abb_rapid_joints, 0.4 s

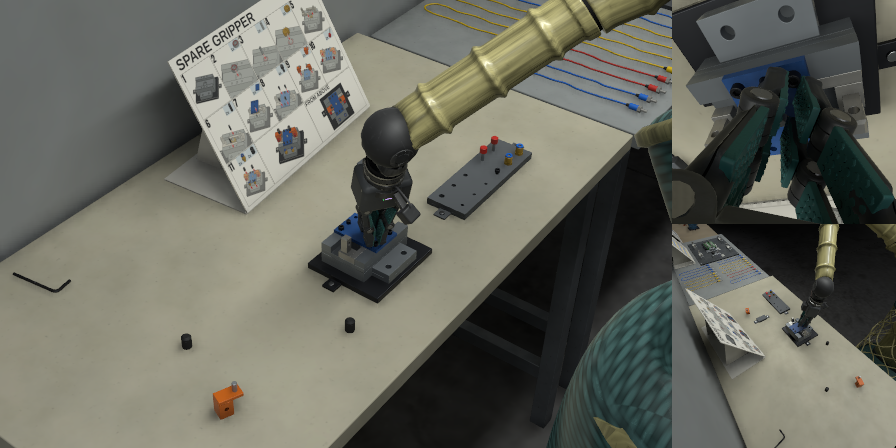R joints 134 42 31 117 -90 -56 -86, 714 -296 85, 25 -16 -96, 52 86 -1, 8. Torso joints 613. Base. Camera -110 747 1164, 51 -59 -63, -75 -66 0
MoveAbsJ [134.1,41.8,31.4,116.7,-89.5,-55.6,-85.5], vmax, fine, tool0;
g_MoveTo 8.0;
Set_torso [612.5];
Set_base [0.0,0.0,0.0];

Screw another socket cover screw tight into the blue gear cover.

MoveAbsJ [133.8,38.3,30.6,114.8,-85.2,-59.7,-65.0], vmax, fine, tool0;
g_MoveTo 0.0;
Set_base [0.0,0.1,0.0];
